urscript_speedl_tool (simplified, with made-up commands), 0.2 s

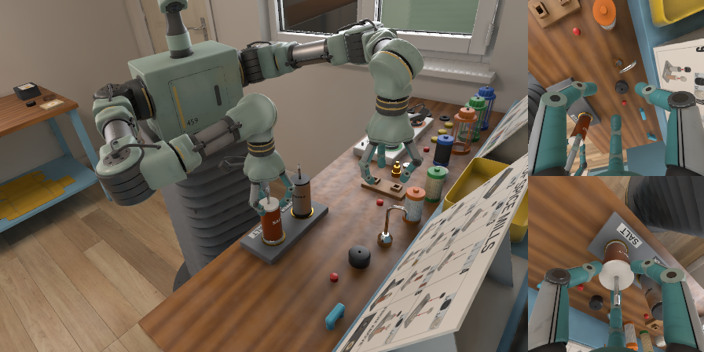R -50 537 671, 0 100 0, 52 0 85, 47, tips 0 -31 146, 28 16 146, -27 16 146. L 218 461 645, 0 100 0, 82 0 -57, 62, tips 0 39 146, 34 -19 146, -34 -19 147. Base. Camera 680, -6 56 82, 99 11 0

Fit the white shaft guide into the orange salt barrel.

right: speedl(in_tool([-0.004, 0.000, -0.026, 0.00, 0.00, 0.00]), a=5)
right: rq_move(164)
right: set_thumb([0.000, -0.021, 0.003])
right: set_index([0.022, 0.014, 0.002])
right: set_middle([-0.017, 0.013, 0.003])
left: speedl(in_tool([-0.144, -0.028, 0.177, 0.00, 0.00, 0.71]), a=5)
left: rq_move(143)
left: set_thumb([0.000, 0.000, 0.000])
left: set_index([0.000, 0.000, 0.000])
left: set_middle([0.000, 0.000, 0.000])
set_base([0.000, 0.000, 0.00])
